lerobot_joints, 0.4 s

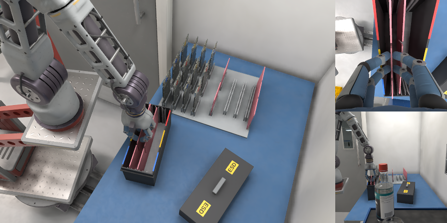R joints 12 10 143 1 27 -7, 608 -63 125, 0 1 -100, 100 -9 0, 2, tips 18 -8 147, 18 10 146, -18 10 147, -18 -8 147. Torso joints 384. Base. Camera 763 -469 916, -8 54 -84, 99 14 0
{"j1.pos": 11.6, "j2.pos": 10.5, "j3.pos": 142.6, "j4.pos": 1.0, "j5.pos": 26.9, "j6.pos": -7.5, "grip.pos": 2, "thumb_x.pos": 18.5, "thumb_y.pos": -7.9, "thumb_z.pos": 146.7, "index_x.pos": 18.4, "index_y.pos": 10.2, "index_z.pos": 146.1, "middle_x.pos": -18.4, "middle_y.pos": 10.1, "middle_z.pos": 146.5, "ring_x.pos": -18.4, "ring_y.pos": -7.8, "ring_z.pos": 146.8, "t1.pos": 383.8, "forward.pos": 0.0, "left.pos": 0.0, "turn_left.pos": 0.0}

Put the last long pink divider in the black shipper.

{"j1.pos": 9.8, "j2.pos": 5.6, "j3.pos": 138.7, "j4.pos": 0.8, "j5.pos": 35.6, "j6.pos": -5.4, "grip.pos": 10, "thumb_x.pos": 18.5, "thumb_y.pos": -13.9, "thumb_z.pos": 146.7, "index_x.pos": 18.4, "index_y.pos": 14.2, "index_z.pos": 146.6, "middle_x.pos": -18.4, "middle_y.pos": 14.9, "middle_z.pos": 146.1, "ring_x.pos": -18.4, "ring_y.pos": -13.5, "ring_z.pos": 146.3, "t1.pos": 383.8, "forward.pos": 0.0, "left.pos": 0.0, "turn_left.pos": 0.0}
